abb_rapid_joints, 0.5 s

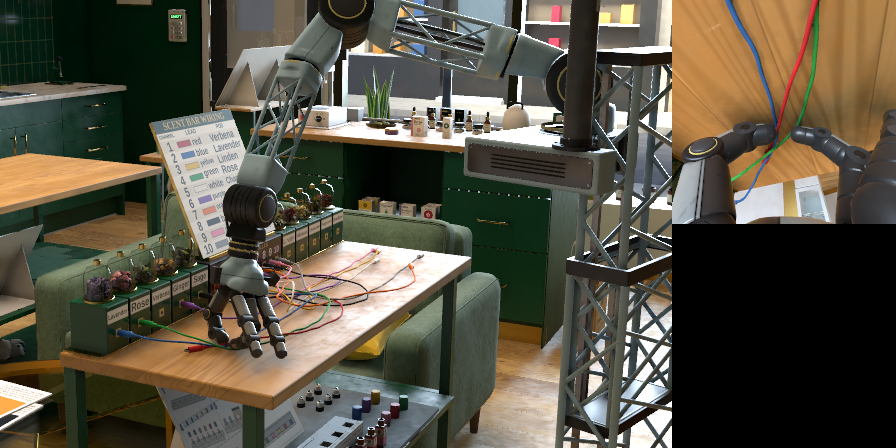R joints -34 71 31 93 -60 20 -73, 425 644 887, -4 25 -97, -99 10 7, 16, tips 0 -21 158, 30 124 157, 0 18 160, -30 125 157. Torso joints 753. Base. Camera -1015 1937 1569, 65 -73 -22, -74 -67 2
MoveAbsJ [-34.5,70.9,31.1,92.5,-59.7,20.1,-73.4], vmax, fine, tool0;
g_MoveTo 16.3;
Set_thumb [0.0,-21.3,158.0];
Set_index [30.3,124.5,156.9];
Set_middle [0.0,18.4,160.1];
Set_ring [-30.3,125.0,156.7];
Set_torso [752.7];
Set_base [0.0,0.0,0.0];

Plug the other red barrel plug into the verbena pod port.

MoveAbsJ [-37.4,69.6,29.0,94.4,-60.3,17.9,-69.8], vmax, fine, tool0;
g_MoveTo 16.4;
Set_thumb [0.0,-20.8,158.0];
Set_index [30.3,124.2,156.4];
Set_middle [0.0,18.7,160.3];
Set_ring [-30.3,124.4,157.0];
